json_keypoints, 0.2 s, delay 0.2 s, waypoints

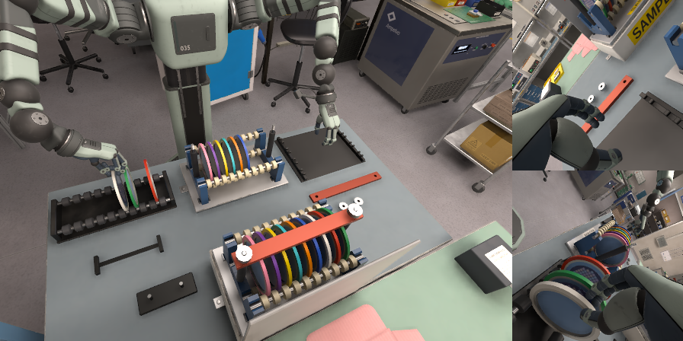R 496 -344 144, 17 2 -98, 2 100 3, 12, tips 12 27 104, 20 52 106, 5 52 105, -8 34 55. L 552 296 118, 0 0 -100, -100 0 0, 41, tips 12 -13 104, 20 -66 105, 5 -66 105, -8 -34 55. Base. Camera 1041 -228 734, -55 32 -77, 41 91 9
{"right": {"points": [475.6, -346.7, 262.1, 495.8, -359.8, 143.4, 496.5, -327.9, 144.3], "thumb": [12.3, 27.3, 104.1], "index": [19.8, 51.8, 105.7], "middle": [5.4, 51.7, 105.5], "ring": [-8.0, 33.6, 54.9]}, "left": {"points": [552.2, 297.0, 237.5, 521.7, 296.4, 117.5, 582.9, 296.6, 117.6], "thumb": [12.5, -12.5, 104.3], "index": [19.9, -66.2, 104.9], "middle": [5.4, -66.3, 105.1], "ring": [-8.1, -34.0, 55.2]}, "base": [0.0, 0.0, 0.000]}

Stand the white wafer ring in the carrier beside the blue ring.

{"right": {"points": [476.6, -346.4, 260.2, 496.0, -353.8, 141.6, 496.3, -333.8, 142.1], "thumb": [12.3, 32.9, 104.4], "index": [19.9, 42.3, 105.0], "middle": [5.3, 44.0, 105.1], "ring": [-8.0, 33.6, 54.8]}, "left": {"points": [551.9, 297.5, 237.4, 521.4, 296.7, 117.4, 583.0, 297.4, 117.5], "thumb": [12.4, -12.6, 104.3], "index": [20.0, -66.3, 104.9], "middle": [5.3, -65.5, 105.0], "ring": [-8.1, -34.0, 55.3]}, "base": [0.2, 0.0, 0.000]}
